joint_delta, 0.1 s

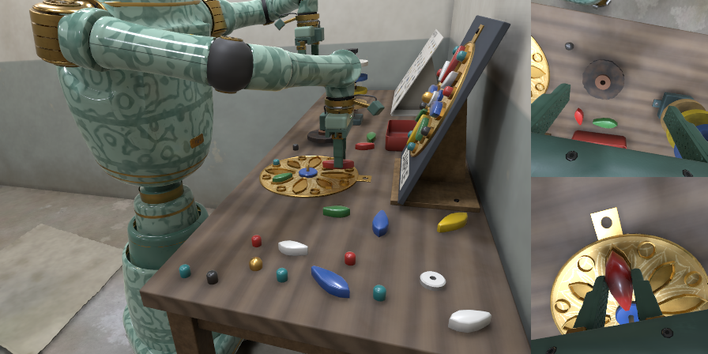R joints 87 -6 -95 61 -129 97 35, 515 66 48, 0 -1 -100, 6 -100 1, 28. L joints 113 85 -93 132 137 -119 88, 353 359 221, 1 0 -100, 0 100 0, 110. Torso joints 283. Base. Camera 709 -757 388, -40 82 -41, 91 40 -8

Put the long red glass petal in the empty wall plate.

R494498498494496491500494 L500500500500500501499500 B500500500
